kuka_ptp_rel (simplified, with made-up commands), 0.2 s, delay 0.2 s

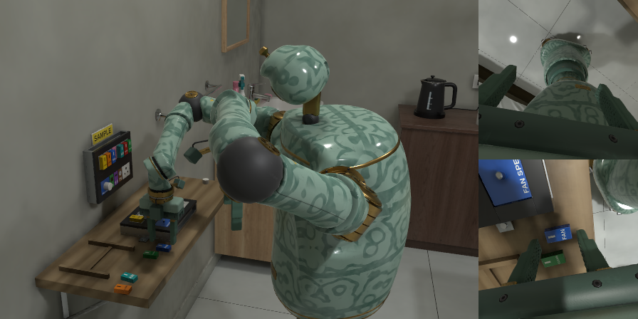R joints 109 43 -115 118 112 -84 31, 427 -184 888, 0 -1 -100, -92 40 0, 50. L joints 134 38 -87 136 -87 106 -115, 279 122 1112, 0 0 -100, 0 -100 0, 110. Torso joints 287. Base. Camera 409 1042 1567, -14 -93 -35, -99 15 2

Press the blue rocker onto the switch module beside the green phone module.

R: PTP_REL {A1 -0.66, A2 0.08, A3 -0.13, A4 -0.19, A5 -0.81, A6 0.39, A7 -0.18}
